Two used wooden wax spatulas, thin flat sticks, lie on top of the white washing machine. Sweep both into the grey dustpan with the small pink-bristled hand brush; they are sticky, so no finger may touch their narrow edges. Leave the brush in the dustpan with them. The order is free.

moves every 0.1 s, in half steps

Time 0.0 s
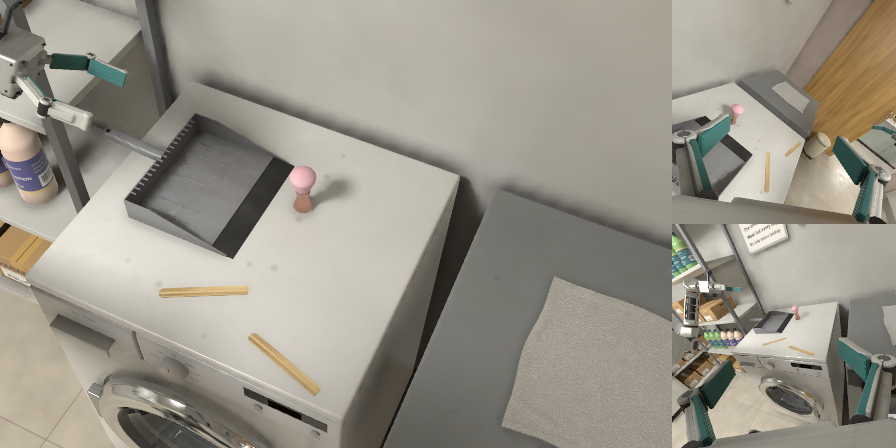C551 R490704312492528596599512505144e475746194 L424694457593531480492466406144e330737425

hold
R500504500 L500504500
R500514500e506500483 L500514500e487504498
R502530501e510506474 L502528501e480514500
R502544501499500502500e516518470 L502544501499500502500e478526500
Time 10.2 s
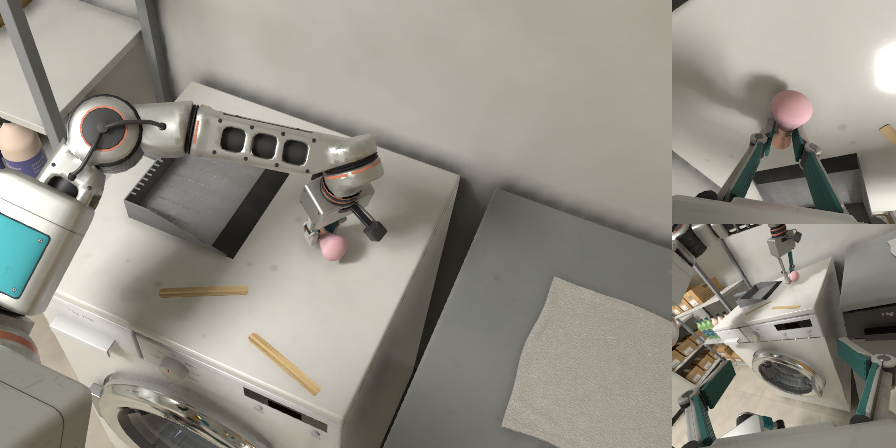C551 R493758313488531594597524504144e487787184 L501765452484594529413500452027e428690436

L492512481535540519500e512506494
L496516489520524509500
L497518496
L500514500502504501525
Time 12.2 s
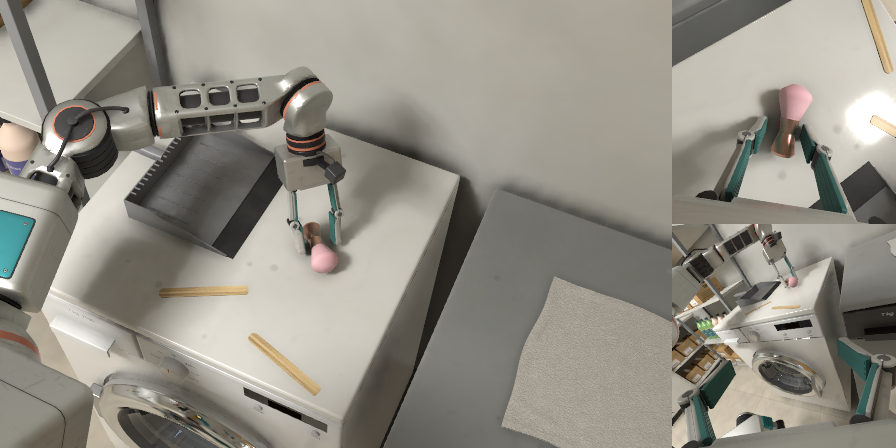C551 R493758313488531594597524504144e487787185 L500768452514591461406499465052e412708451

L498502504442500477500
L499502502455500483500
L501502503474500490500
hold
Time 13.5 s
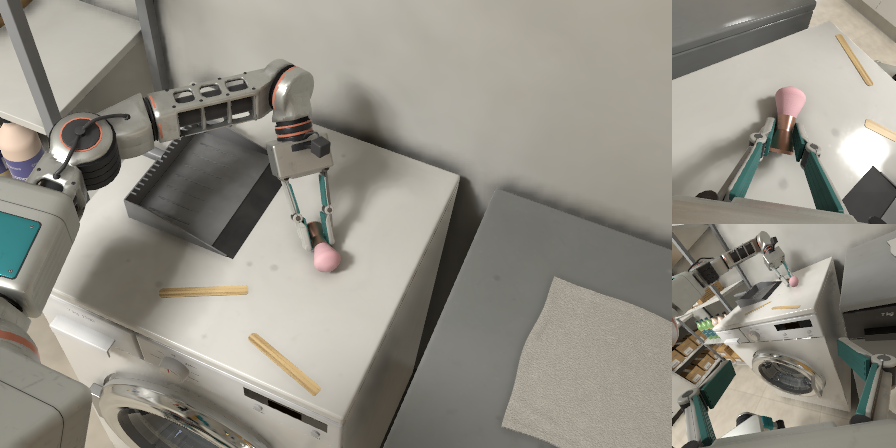C551 R493758313488531594597524504144e487787184 L500768453522577440406500465028e411717452

L500500500500500500471
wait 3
L500494500
L500488500
L498480495504494500500
L498474486513484502500
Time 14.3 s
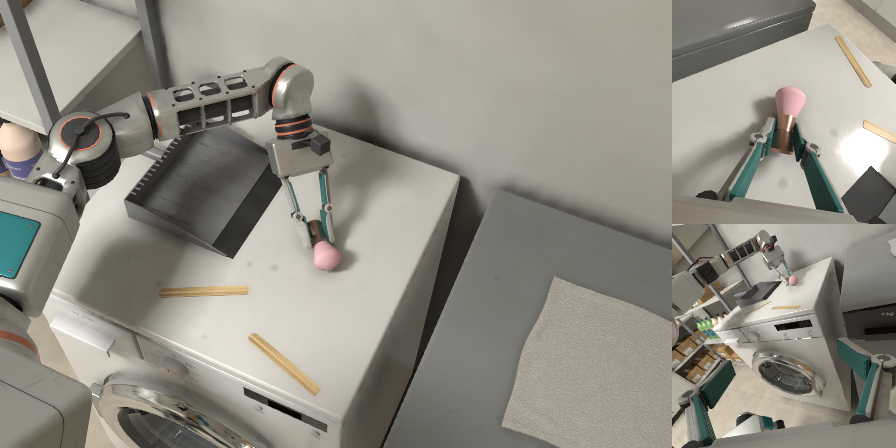C551 R493758313488531594597524504144e487787184 L500767453523577441407500464028e410716452

L494472475525470503500
L493472463535458506500
L490476455541448506500e416482513
L489476448542440509500e439482507
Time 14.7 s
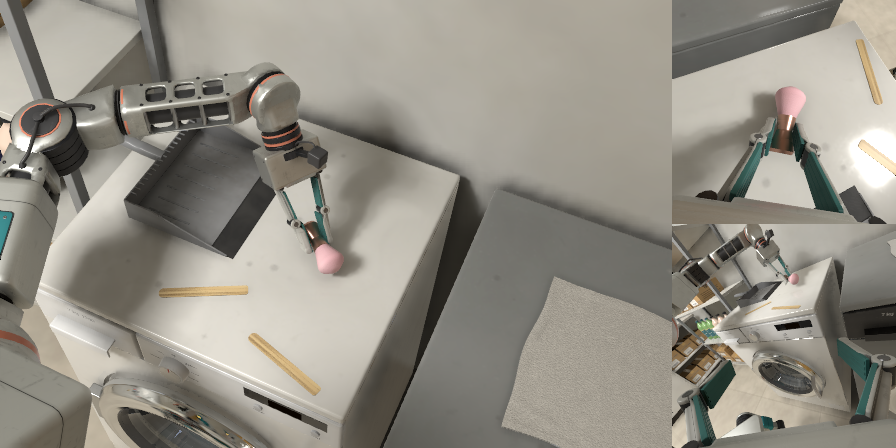C551 R493758313488531594597524504144e487787184 L499762447531587462417506445028e397712455

L488476441541432511500
L485476433536424513500
L483480423525416512500
L481486414513408510500e535456483
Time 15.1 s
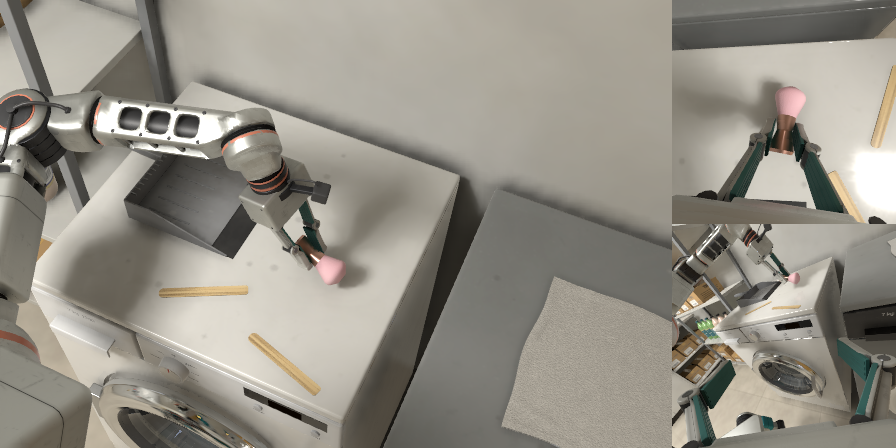C551 R492758313488531594597524504144e487787185 L497758436533594497446517417028e393706454

L478492406499402506500e546462482
L477496399488398503500e551470482
L476498396476398500500e548478483
L476498396466400502500e547488485
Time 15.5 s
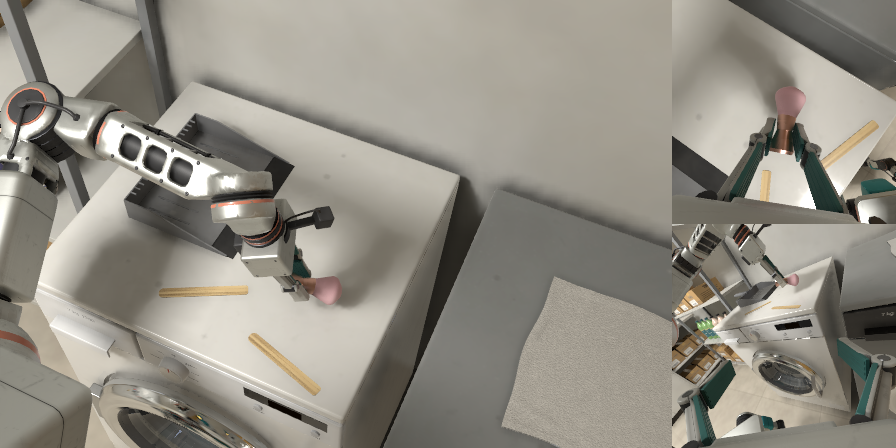C551 R492758313488531594597524504144e487787185 L493757419528595512502512401028e401700451

L477498399460402505500e544496487
L479496399453406511500e543504489
L478494401447410515500e533518496
L479494404440414518500
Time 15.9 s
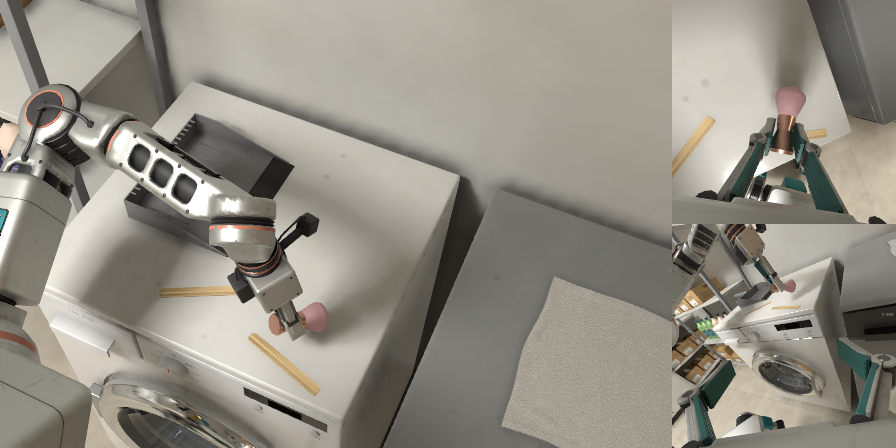C551 R492758313488531594597524504144e487787185 L489756401519598500556489418028e408700449

L481496409435418516500
L482496412428422512500
L483496414425426504500
L486500422425432500500
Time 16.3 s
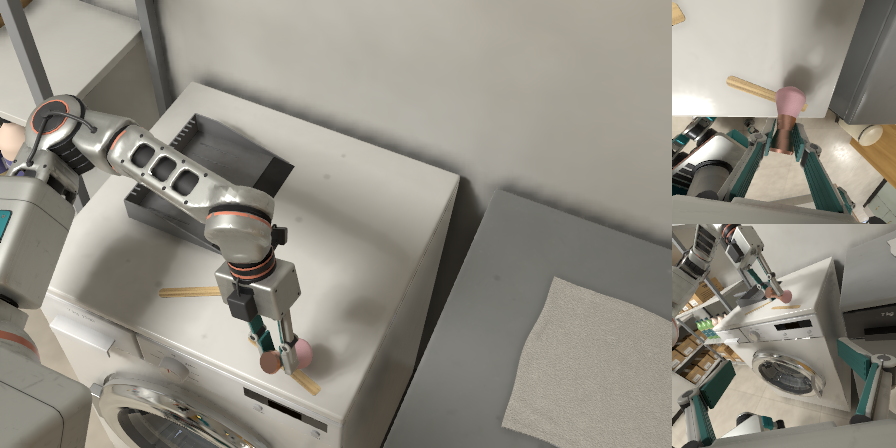C551 R493758313488531594597524504144e487787184 L486756385519594470587470461028e406709452

L490508438438446495500e426552525
L494516457456462495500e436536518
L498520477476480495500e458514509
L500518491e478506505
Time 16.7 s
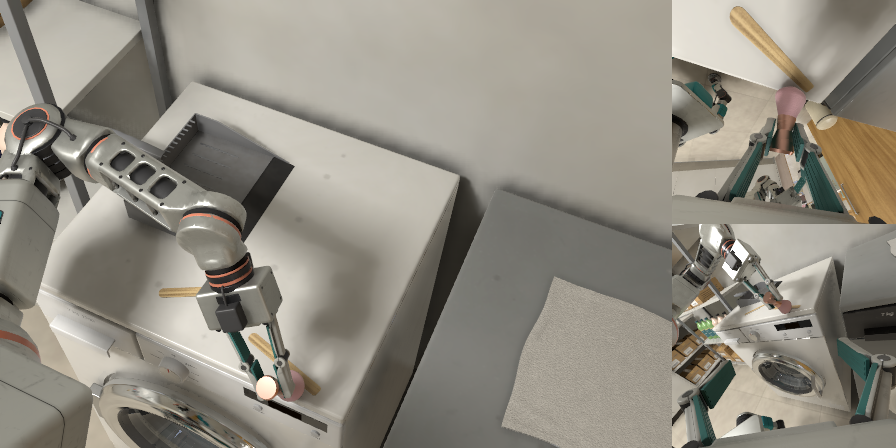C551 R493758313488531594597524504144e487787184 L485758377532582452592461494028e395716456

Le490498502
L499510502
hold
hold
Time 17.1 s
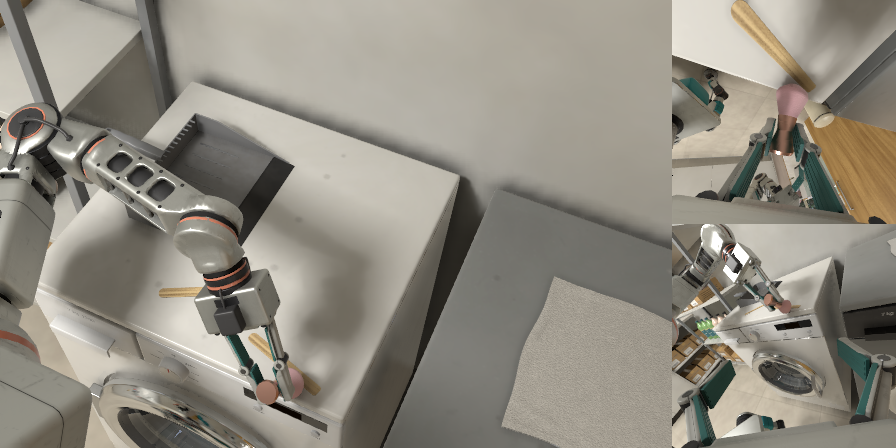C551 R493758313488531594597524504144e487787184 L485759376533580450592460497028e394715456

hold
L509502509490504502500
L518502517481508502500
L531500528475502501500e492512503
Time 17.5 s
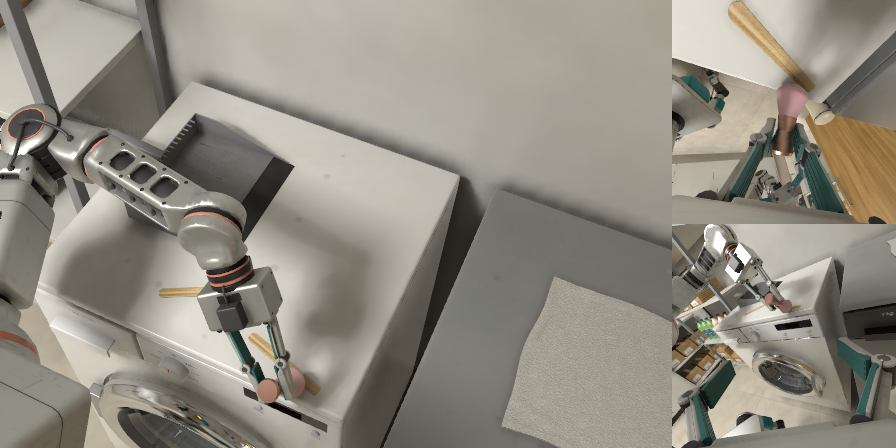C551 R492758313488531594597524504144e487787184 L486759377532578446592461497028e394717456

L536502531479490499500e488504501
L544502534487470498500e484498501
L545502535495454497500e482498500
L541502535498452499500e484500501
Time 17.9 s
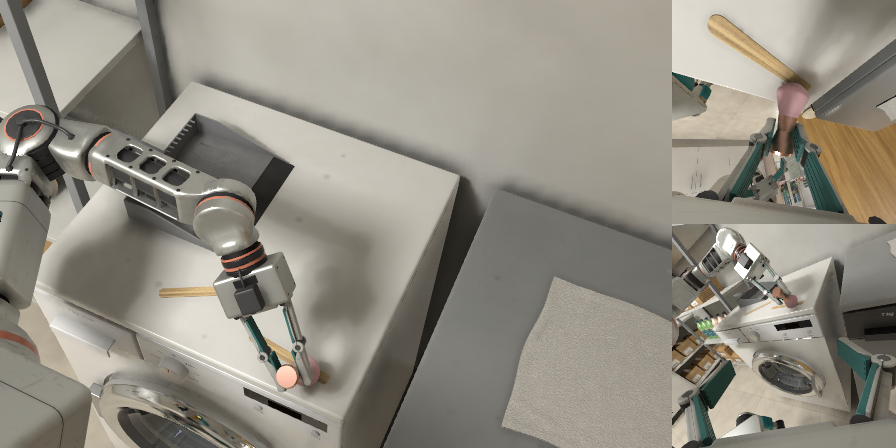C551 R493758313488531594597524504144e487787184 L493759382540572443591460513028e391717456

L533502529500460500500
L520502518500476500500
L511502510500488500500
hold
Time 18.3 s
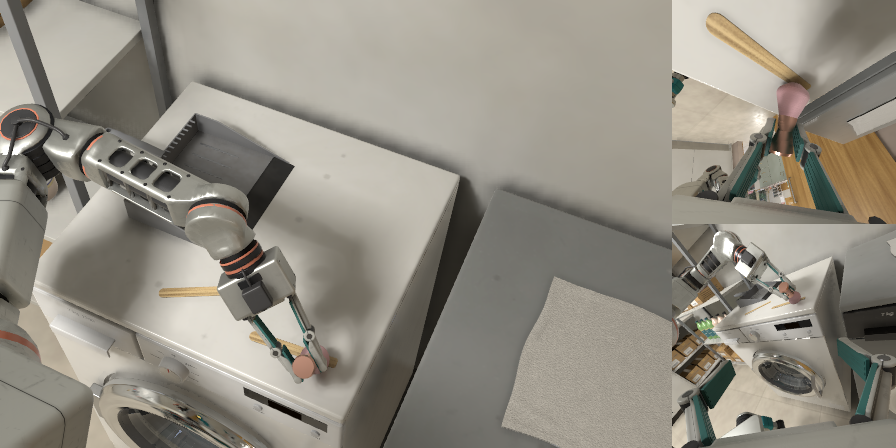C551 R493758313488531594597524504144e487787185 L497759386549572451587460530028e390717456

hold
hold
L491486500
L479474499498500499500
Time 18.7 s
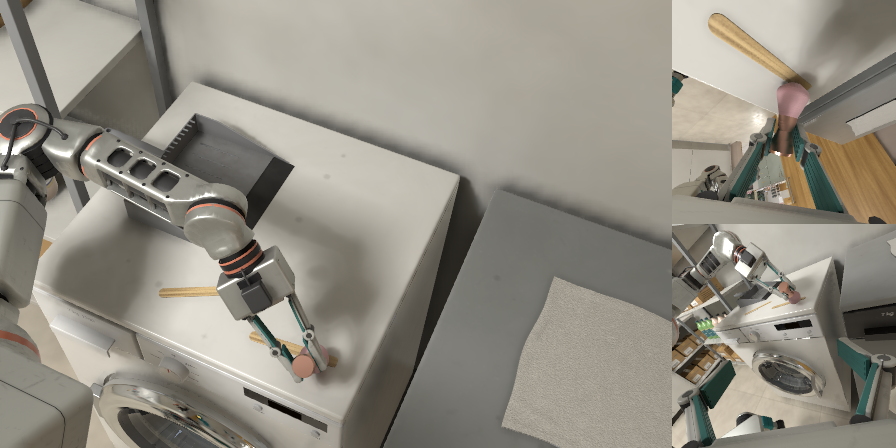C551 R493758313488531594597524504144e487787185 L497759386550572451587461530028e390717457

L452470495493500497500
L431486492488500497500
L439508493488500497500
L465524499
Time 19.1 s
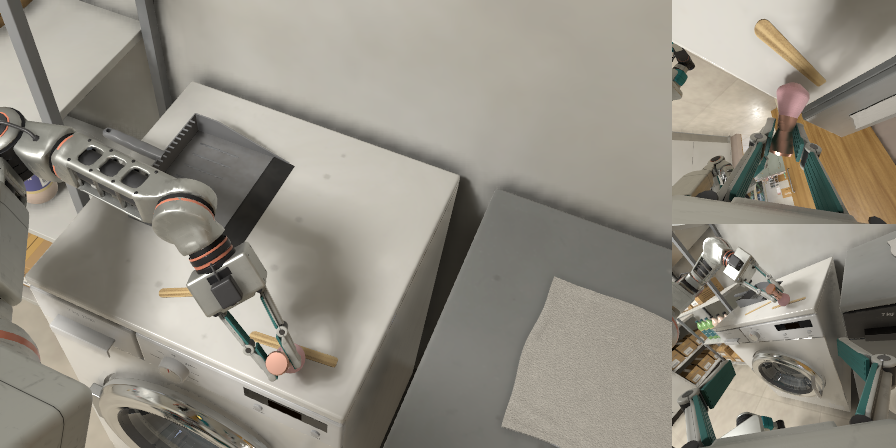C551 R492757313488531594597524504144e487787184 L487756385552568448586460533028e379719457

L493524510
L508516526
L514506540
L518504551
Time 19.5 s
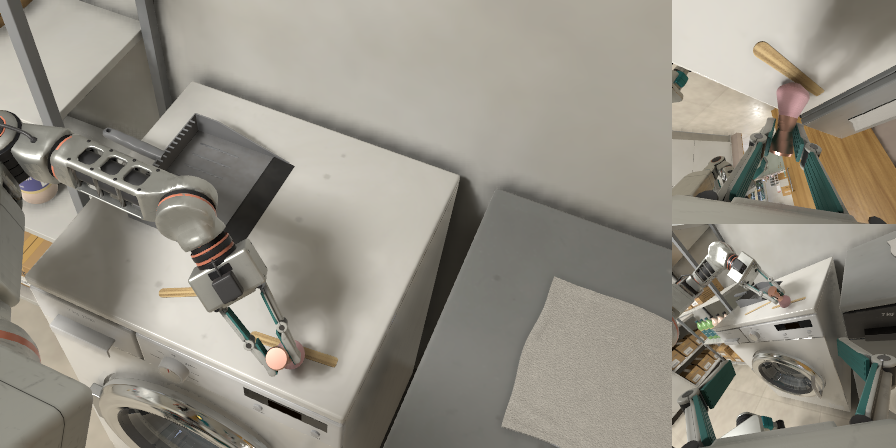C551 R492757313488531594597524504144e487787185 L487758389551567447586460533028e377721457

L520504556
L522504561
L523504564
L522504566
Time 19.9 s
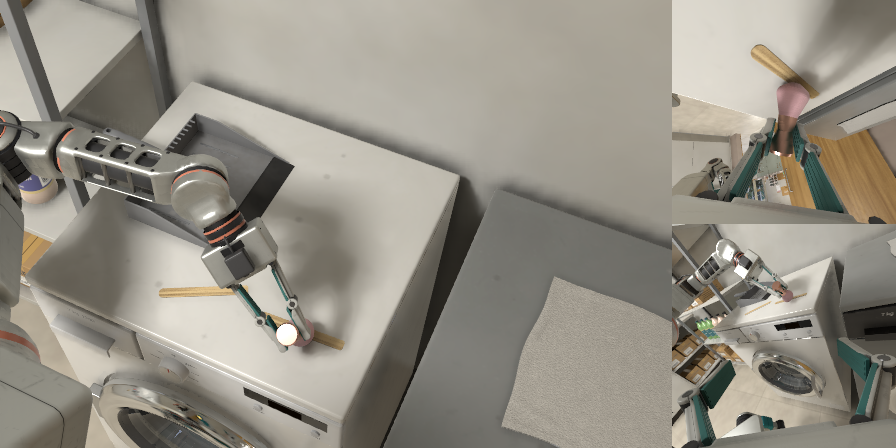C551 R492758313488531594597524504144e487787184 L491758400551567447586460533028e376721457

L522504566
L522504566
L524504567
L525504565
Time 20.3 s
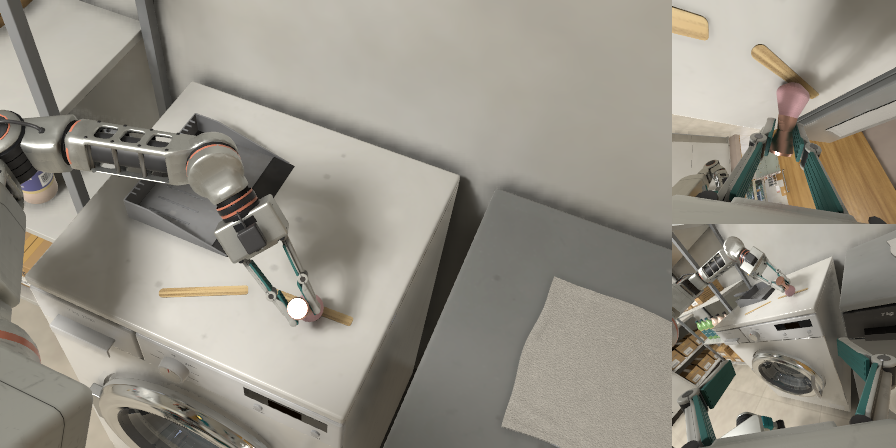C551 R493758313488531594597524504144e487787184 L495758412551567447586460533028e377721457

L524504567
L524504567
L524504567
L525504565
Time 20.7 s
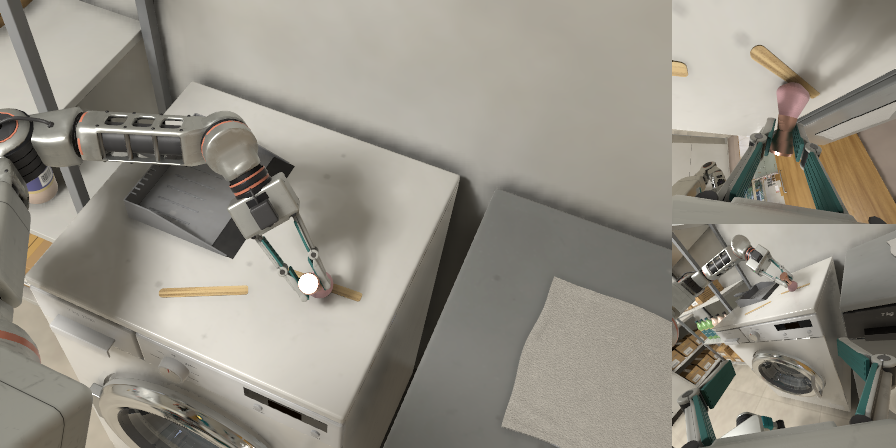C551 R492758313488531594597524504144e487787185 L498758422551567447586460533028e380720457

L525504565
L523504564
L520504560
L517504552
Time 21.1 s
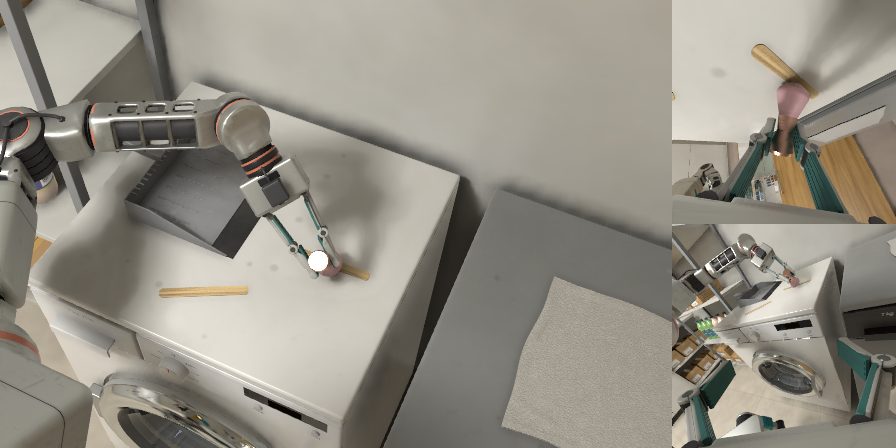C551 R493758313488531594597524504144e487787185 L502758434551567447586460533028e385719457

L512504535
hold
hold
hold
L506488501507494503500
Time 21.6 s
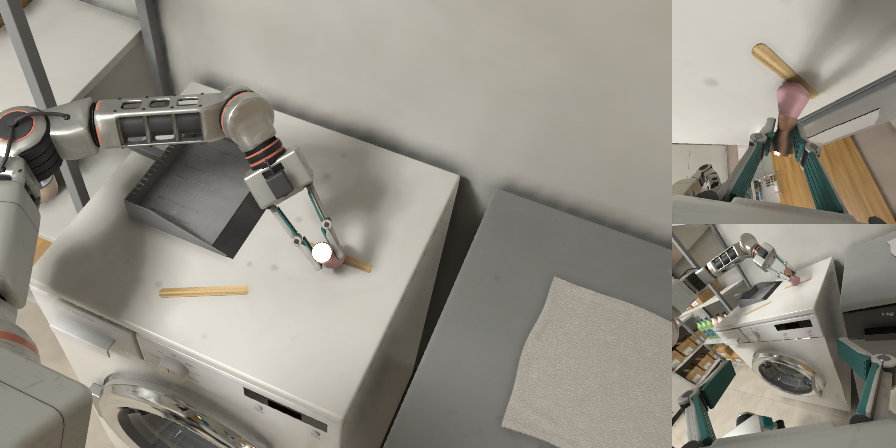C551 R492758313488531594597524504144e487787185 L503758437551567447586460533028e387718457

L514476502516486508500e510488498
L529478498534470516500e525466494
L543490498552456527500
L561502498559440535500
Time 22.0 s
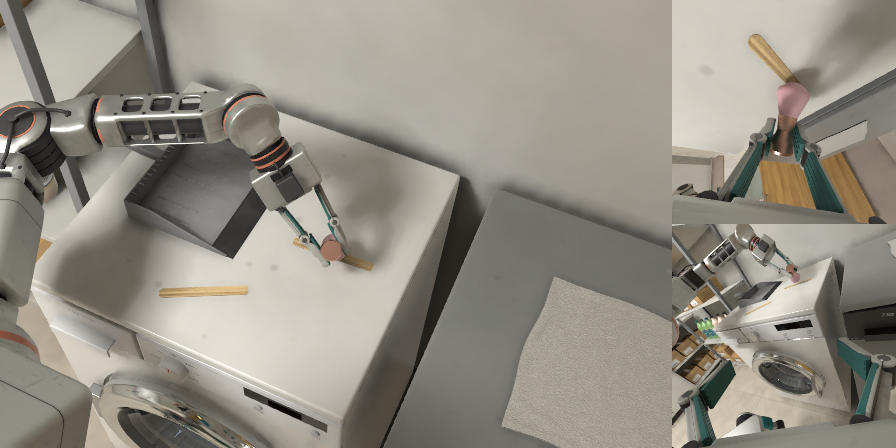C551 R492757313488531594597524504144e487787185 L507756437551579466584462539028e390714456

L573500499554430536500
L589494498522420528500e633426448
L602492495489416515500
L603496489453424500500
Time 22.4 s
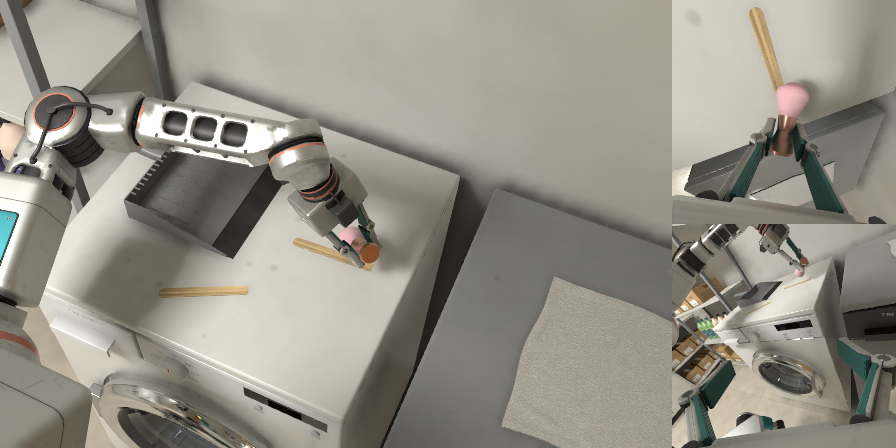C551 R492757313488531594597524504144e487787185 L522755437541591502567468567028e412700448

L593502486434440491500
R500500500 L572506488433456484500
L552514494444470482500
L530520497464482487500
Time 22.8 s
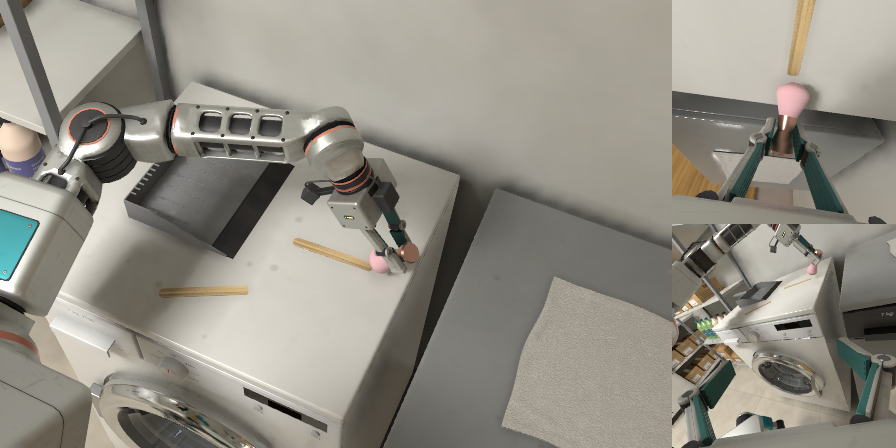C551 R493758313489531594597524504144e487787184 L536756435548586483541495591028e420707447

L511520501
L488514506e481522513
L470508512
L448506522500500500500
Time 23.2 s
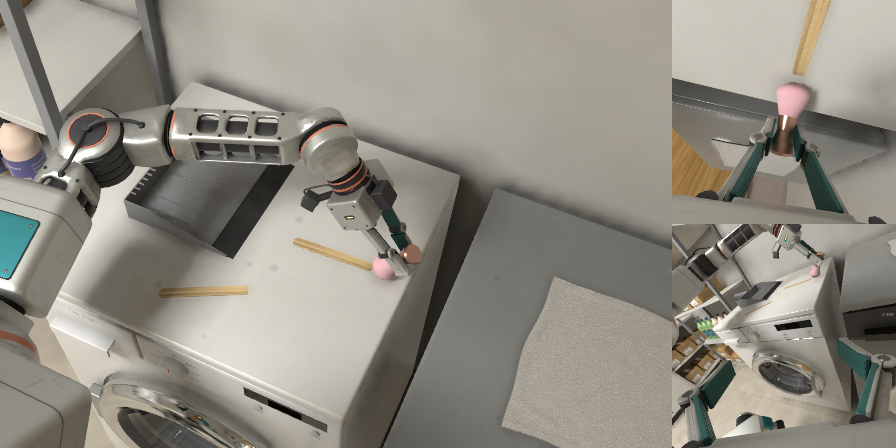C551 R492757313488531594597524504144e487787185 L536758435552583479538500593028e417711449

L427506532
L388506549
L352504565
L325504574e334536532
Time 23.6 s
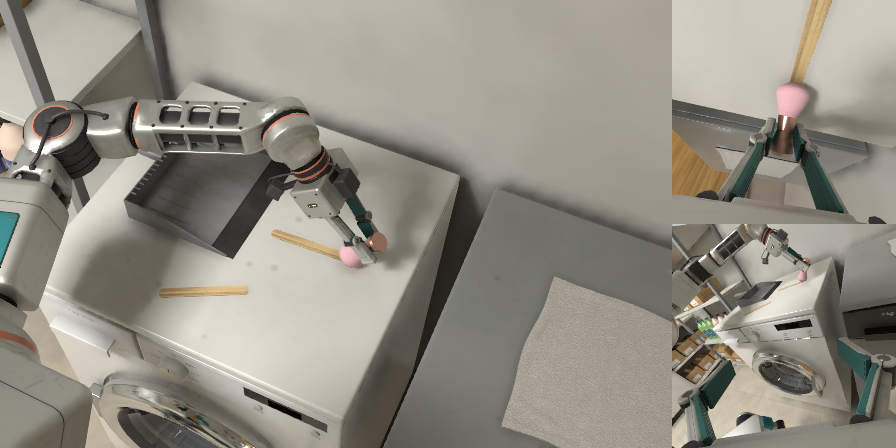C551 R493758313488531594597524504144e487787184 L519758442553582479537500593028e400712454

L317502577e333546521
L317504577
L320502576
L329492572
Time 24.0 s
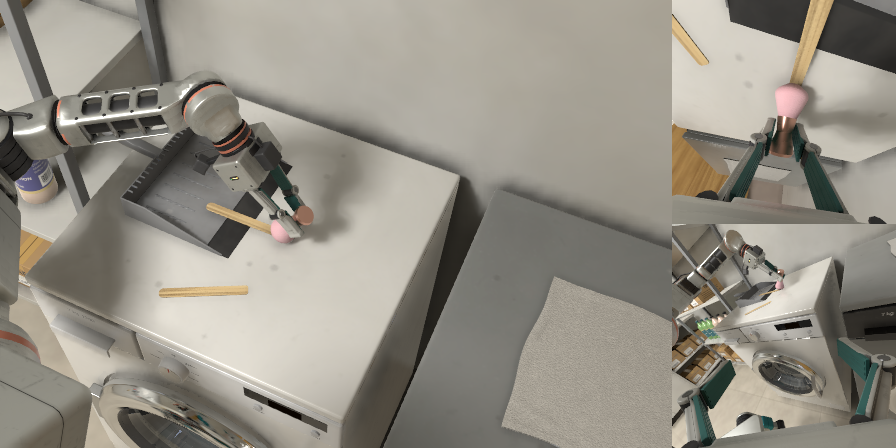C551 R493758313488531594597524504144e487787184 L491758454553582479537500593028e371721456

L347484562
L399484541
L449490518
L487498505
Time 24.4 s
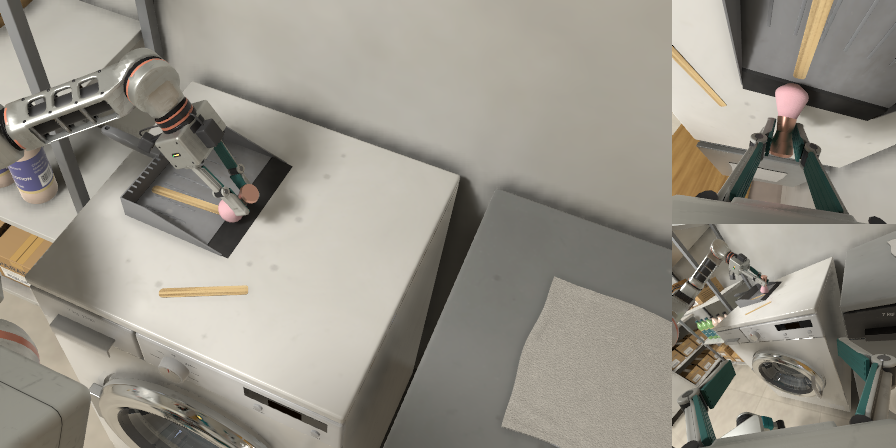C551 R492757313488531594597524504144e487787185 L467756463553582479538500593027e356728453

hold
hold
L500478500
L500456500
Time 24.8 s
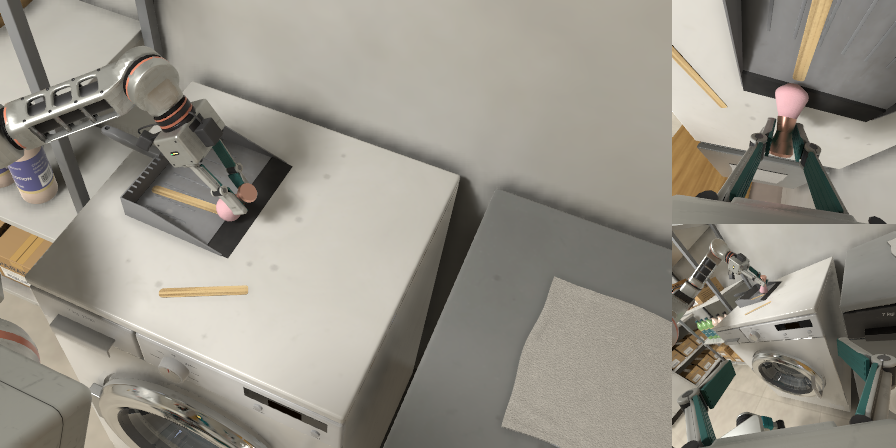C551 R492758314488531594597524504144e487787185 L467755464552583478538500593027e356727453

L496432498504504502500
L492426494508512506500
L480446482523534517500
L465476470537556529500
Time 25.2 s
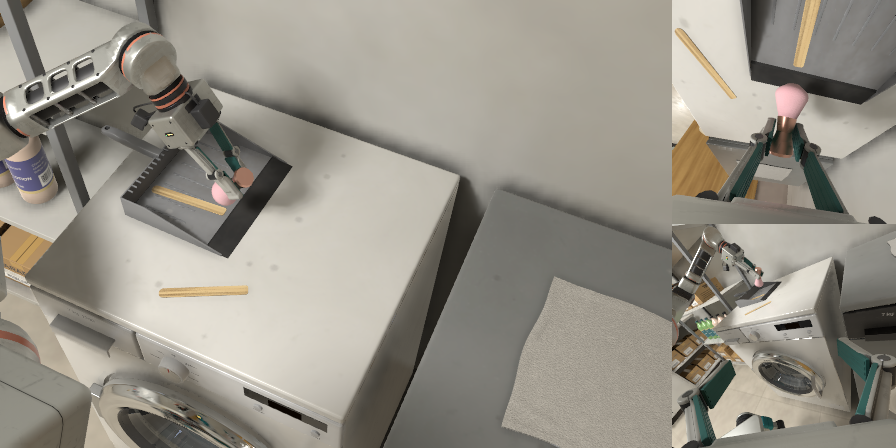C551 R492758313488531594597524504144e487787184 L465744463548585479545497589027e361723454

L454496463549574532500
L448506460553582532500
L447510457553586529500
L447512457552588527500e514484502
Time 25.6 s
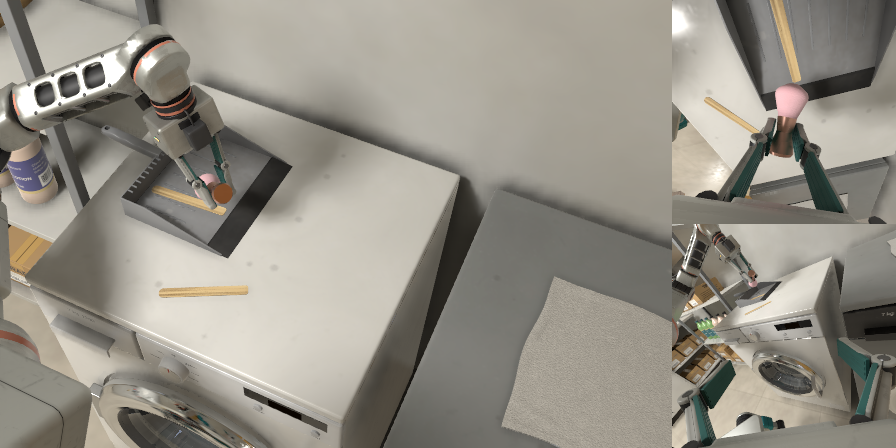C551 R492758313488531594597524504144e487787185 L457744456524597491581486557027e366718455

L445512456547592522500e504494500
L445510456539596521500e496502500
L444504454525598518500
L445500452511600519500
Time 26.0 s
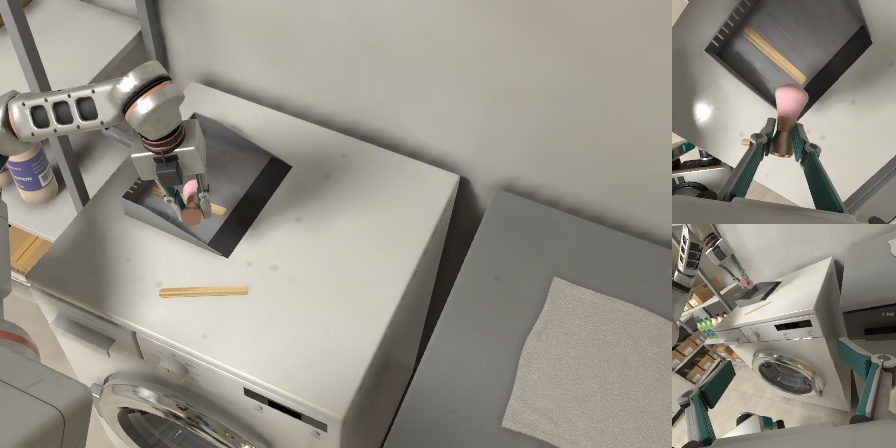C551 R493758313488531594597524504144e487787185 L449745449512599506599488509027e366717455

L444498449497602521500
L444494449486602524500
L446492450477598529500
L448490451474596536500e516454494
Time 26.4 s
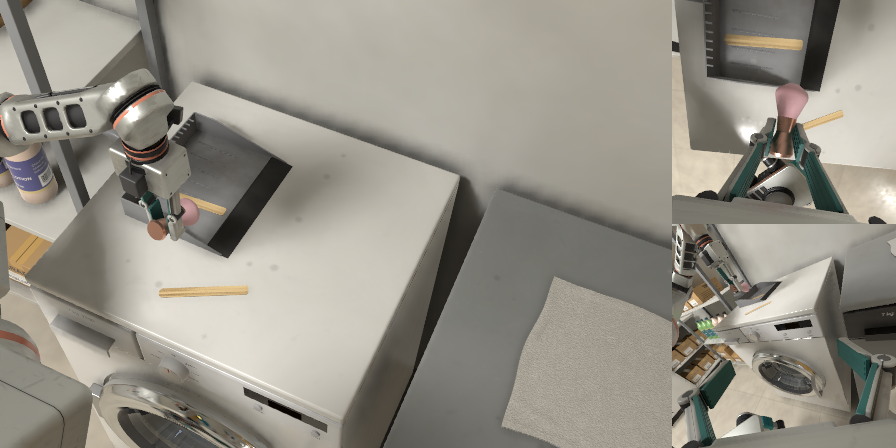C551 R492758313488531594597524504144e487787185 L438745439499600499583500444027e365716455

L449490454473592543500e523422489
L448488456477590549500e526386477
L446490459484588552500e531358462
L447494462492588554500e545338442
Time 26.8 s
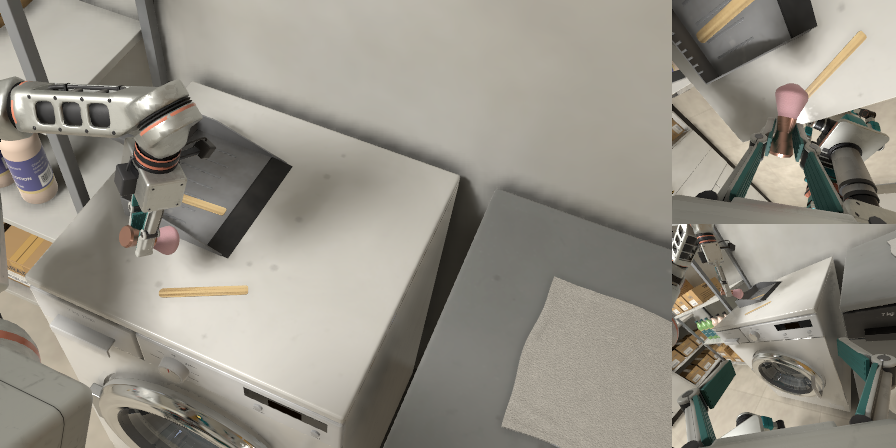C551 R492758314488531594597524504144e487787185 L429743431469595493540507409027e369699451

L448504464501584554500e558348434
L451518468507578550500e569386442
L465540477509556537500
L479560488506534520500
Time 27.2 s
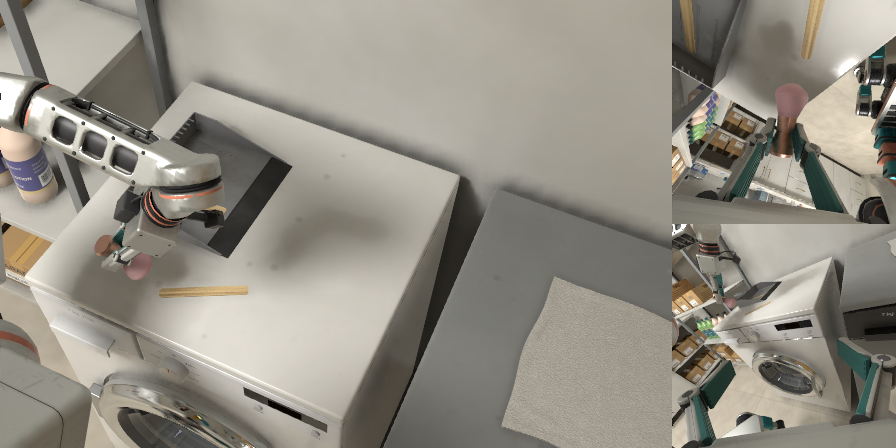C551 R492758313488531594597524504144e487787185 L421745425443580517491514401027e380678442

L493570497
L498566499
L504550500498500499500
L513534500
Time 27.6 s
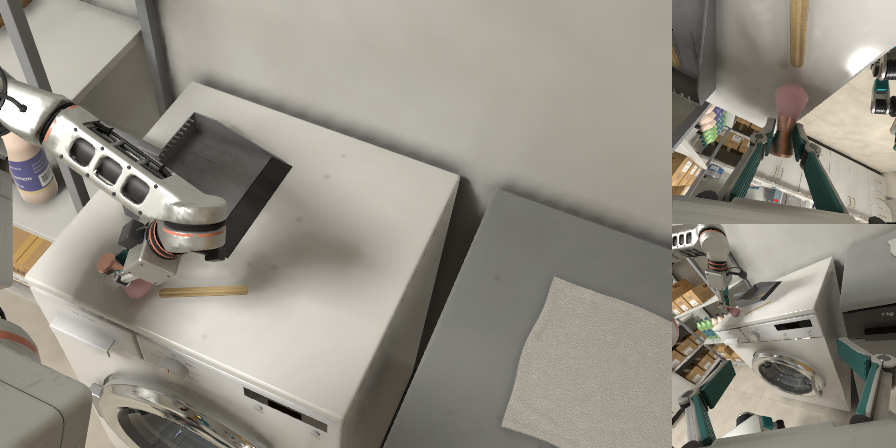C551 R492758313488531594597524504144e487787184 L420757425441578521485515402027e385683445

L528516502
L541506502e541502497
L562504505e554496493
L577504505e570496489
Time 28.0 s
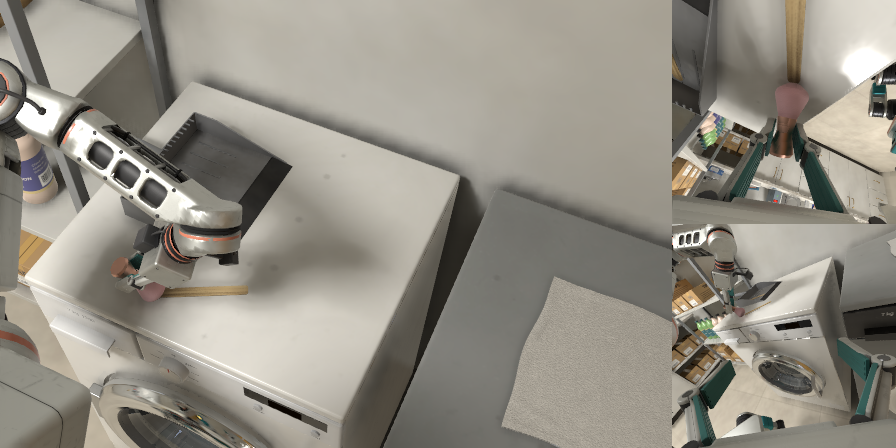C551 R492758313488531594597524504144e487787185 L426759425441578521485514402027e392684445

L589502504
L593502504
L595502505
L594502507
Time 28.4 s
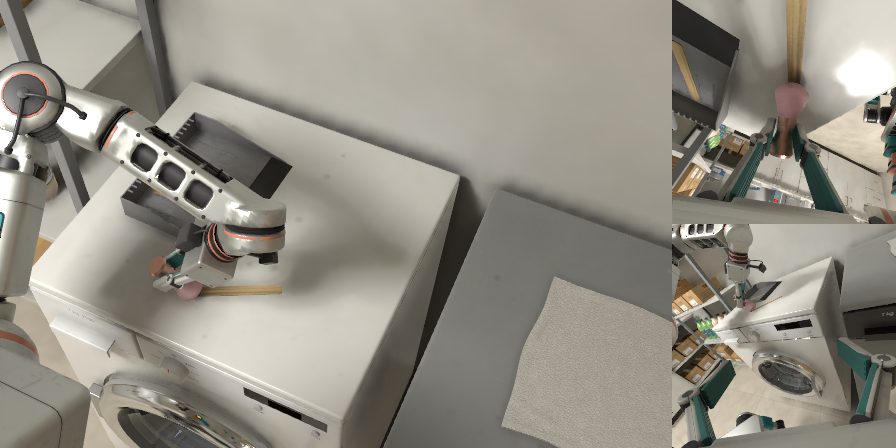C551 R492758313489531594597524504144e486787184 L442759426441578521485514402027e406682441

L593502504e579500469
L592502506e577504468
L582502505
L566502505
